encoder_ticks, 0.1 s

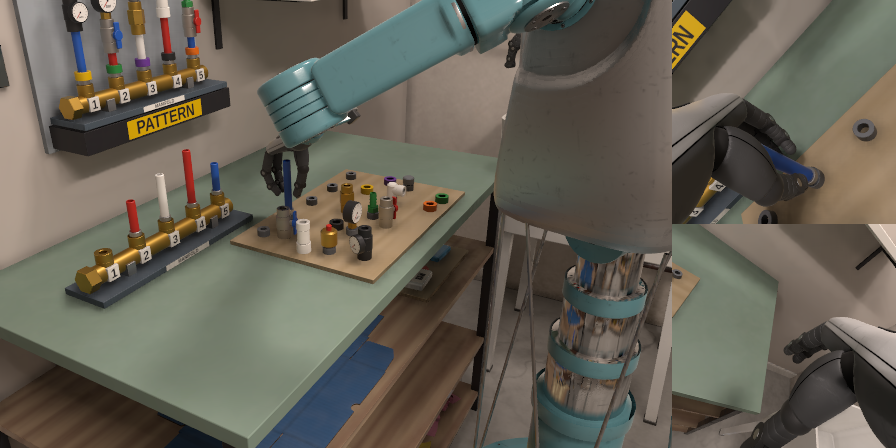R joints 17 39 3 144 39 -110 31, 378 -293 261, 0 0 -100, 100 0 0, 96, tips 15 -12 123, 21 106 124, 4 106 125. L joints 54 43 -73 95 25 -67 75, 534 249 72, 0 -1 -100, -97 -26 0, 24, tips 15 -27 124, 22 -66 125, 4 -66 125. Torso joints 376. Base. Camera -410 901 529, 70 -57 -42, -64 -77 -1
2237,2487,2080,3683,2487,797,2397,96,15,-12,123,21,106,124,4,106,125,2664,2543,1213,3126,2329,1286,2904,24,15,-27,124,22,-66,125,4,-66,125,376,0,0,2048

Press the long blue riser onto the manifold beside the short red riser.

2238,2488,2081,3684,2488,796,2398,96,15,-12,123,21,106,124,4,106,125,2654,2534,1202,3104,2312,1309,2915,21,15,-29,124,22,-65,125,5,-63,125,376,0,0,2048
